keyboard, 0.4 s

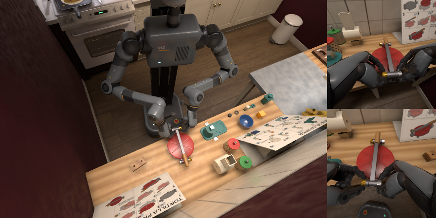R 91 1015 368, 47 79 40, -3 47 -88, 2, tips 15 34 123, 25 62 124, 6 44 67, -13 40 59. L 152 1010 384, -53 84 -15, -47 -14 87, 3, tips 17 -34 123, 25 -64 124, 6 -44 67, -13 -40 59. Base. Camera 1070, 3 89 45, 100 -4 0

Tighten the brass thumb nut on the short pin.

R> d1 r2 i10 j2 x2 thumb 2 1 -1 middle 0 1 -3 ring 0 1 -1 L> a1 w2 k10 l2 x3 thumb 0 -5 -2 index 0 4 -2 middle 0 -1 -4 ring 0 -2 -2
